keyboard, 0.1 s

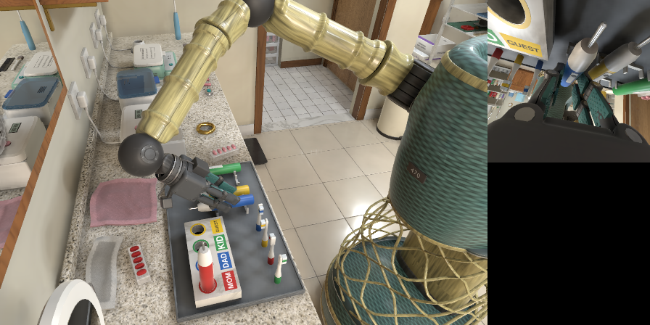R -35 566 559, 71 68 18, -24 0 97, 25. Camera 1428, 1 63 77, 100 -1 0

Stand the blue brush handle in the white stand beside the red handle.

> a2 r13 s6 k1 j4 x25
